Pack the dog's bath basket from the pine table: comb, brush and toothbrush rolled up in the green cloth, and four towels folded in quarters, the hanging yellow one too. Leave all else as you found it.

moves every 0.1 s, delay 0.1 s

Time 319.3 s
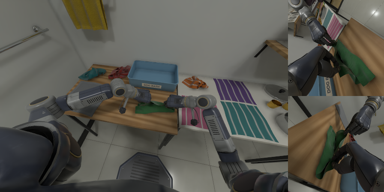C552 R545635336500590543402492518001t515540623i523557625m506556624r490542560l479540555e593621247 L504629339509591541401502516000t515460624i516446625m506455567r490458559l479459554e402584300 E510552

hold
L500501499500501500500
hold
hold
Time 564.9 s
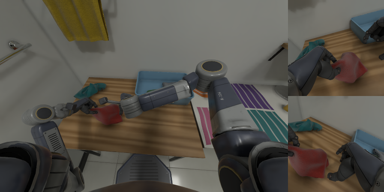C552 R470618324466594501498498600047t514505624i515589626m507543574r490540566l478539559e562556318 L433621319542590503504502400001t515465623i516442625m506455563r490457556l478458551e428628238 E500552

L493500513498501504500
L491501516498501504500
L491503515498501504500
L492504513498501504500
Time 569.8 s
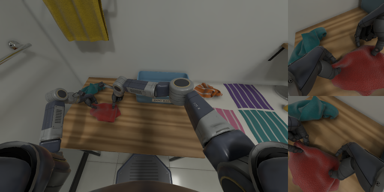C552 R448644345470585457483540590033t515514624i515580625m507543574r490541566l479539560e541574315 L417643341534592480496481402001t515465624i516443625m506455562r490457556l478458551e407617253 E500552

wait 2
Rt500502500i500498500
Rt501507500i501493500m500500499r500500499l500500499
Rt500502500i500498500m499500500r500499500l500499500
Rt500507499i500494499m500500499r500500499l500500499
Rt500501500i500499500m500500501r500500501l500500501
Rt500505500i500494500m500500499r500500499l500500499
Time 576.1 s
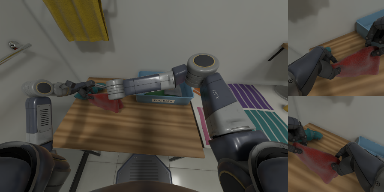C552 R457611338466594501503500600000t515537623i516559625m507545563r490543556l478542551e551550318 L425613339534594499497500400001t515465624i516443625m506455562r490457556l478458551e403614253 E500552

hold
hold
hold
hold
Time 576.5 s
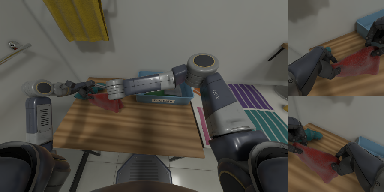C552 R457611338466594501503500600000t515537623i516559625m507545563r490543556l478542551e551550318 L425613339534594499497500400001t515465624i516443625m506455562r490457556l478458551e403614253 E500552

hold
hold
hold
hold
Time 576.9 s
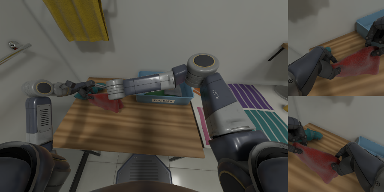C552 R457611338466594501503500600000t515537623i516559625m507545563r490543556l478542551e551550318 L425613339534594499497500400001t515465624i516443625m506455562r490457556l478458551e403614253 E500552

hold
hold
hold
hold
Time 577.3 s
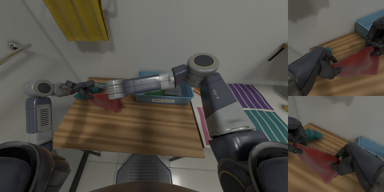C552 R457611338466594501503500600000t515537623i516559625m507545563r490543556l478542551e551550318 L425613339534594499497500400001t515465624i516443625m506455562r490457556l478458551e403614253 E500552

hold
R519498496 L519497496
R537497493500501500500e535494500 L537495494500501500500
R545496492e540492497 L546495493e506504507
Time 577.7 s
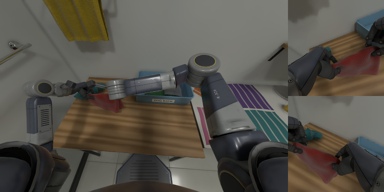C552 R460611337466594501502500600000t515537623i516559625m507545563r490543556l478542551e554550318 L428612339534594499498500400001t515465624i516443625m506455562r490457556l478458551e404614254 E500552

R545496492500501500500e540493495 L545496493500501500500e505503509
R543498492500501500500e540495493 L543497494500501500500e506503511
R541498493500501500500e540495490 L542497494500502500500e507502513
R542498494500502500500e540495487 L542498494e507501515
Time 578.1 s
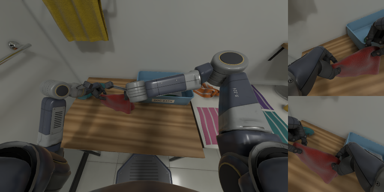C552 R479610334466594502504500600000t515537623i516559625m507545563r490543556l478542551e571547316 L446611336534594499496500400001t515465624i516443625m506455562r490457556l478458551e406616257 E500552

R543498495e541495484 L543499495e507500517
R545500495499500500500e544496479 L545499495500501500500e507499520
R546501495e546496474 L546499495e509497524
R548500495499500500500e546495468 L547500495499501500500e511496528
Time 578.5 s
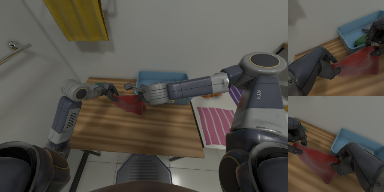C552 R497609332465594502506500600000t515537623i516560625m507545563r490543556l478542551e590545309 L465611334534594498494500400001t515465624i516443625m506455562r490457556l478458551e410616265 E500552

R548500495499500499500e546494462 L548501496e514494530
R546501495498499500500e541494459 L547501496499500500500e516493530
R543502496 L543501496e517493528
R536502498499500500500e529503463 L536502497499500500500
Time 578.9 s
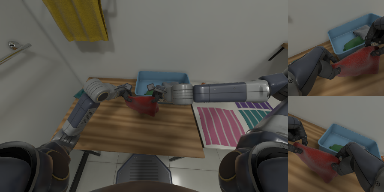C552 R518610331465594500505502600000t515537623i516559625m507545563r490543556l478542551e610543293 L486611333534594496493498400001t516465624i516443625m506455562r490457556l478458551e415613278 E500552

R529502500e523512469 L528502499
R521502506e515510479 L521502506
R516503513501500499500 L515502514501500499500
R512504524 L511503524502500499500
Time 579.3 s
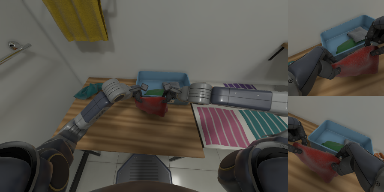C552 R531611331465594499505503600000t515537623i516559625m507545563r490543556l478542551e620545279 L499612333533594495493497400001t515465624i516443625m506455562r490457556l478458551e421611287 E500552

R509504531501501500500 L509504531
R507504535502501500500e495503510 L507505535502499500500
R505504535e492502514 L505504535
R503503532502501500500e492503514 L502503532503499499500
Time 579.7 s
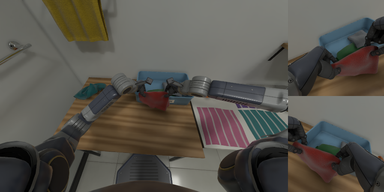C552 R536613344466594501506501600000t515537623i516559625m507545563r490543556l478542551e619546280 L504614346533594497494499400001t515465624i516443625m506455562r490457556l478458551e425608292 E500552

R501502530503501500500e492507514 L500503529504499499500
R500502529504501500500e490508515 L499503529
R500502529504502500500e491507514 L500502530503499500500
R499504529503502500500 L500503529504499500500
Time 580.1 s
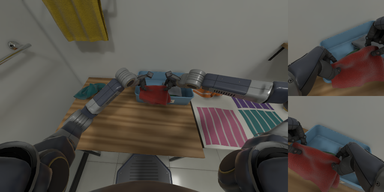C552 R537614359466594505507498600000t515537623i516559625m507545563r490543556l478542551e616548286 L505616360534594500495502400001t516465624i516442625m506455562r490457556l478458551e426605296 E500552

R499504528503501499500 L499504527504499499500
R499505525503501499500 L499505525503499499500
R499507524503501500500e490509512 L499507524503499500500e504493506
R500509523503501500500e491509511 L499509523503499500500
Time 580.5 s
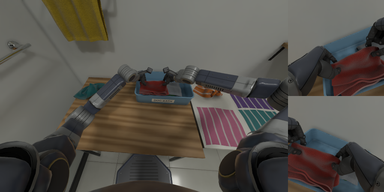C552 R537617371467594509508494599000t515537623i516560625m507545563r490543556l478542551e612552292 L505618373534594505496507400001t515465624i516442625m506455562r490457556l478458551e429602298 E500552

R500511522503501500500e490512512 L499511522503499500500
R499512521503501500500e489512512 L499512521503499500500
R499512520503501500500 L499512520502499499500
R500511519 L499512519502499499500
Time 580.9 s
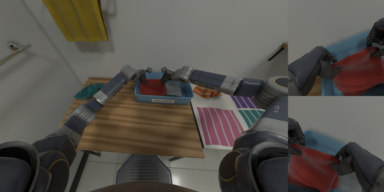C552 R537622382466593512510490599000t515537623i516560625m507545563r490543556l478542551e607556297 L504623384534594509497510401001t515465624i516442625m506455562r490457556l478458551e431601300 E500552

R500512517 L499512517
R500513516501501499500 L500513516
R499513515502501500500 L499513515501499500500
R499513514e488510508 L499512514
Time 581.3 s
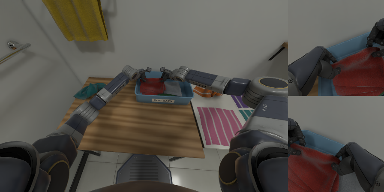C552 R537627390467593514510489599000t515537623i516560625m507545563r490543556l478542551e603561301 L504629392535593510498512401001t515465624i516442625m506455562r490457556l478458551e434600302 E500552

R500512513e489506507 L499512513
R500510512e488506508 L500512511501500500500t501491497i502511496
R500511511e489508507 L499516509t501489497i502512496
R499511510e490507506 L500519509i502513495
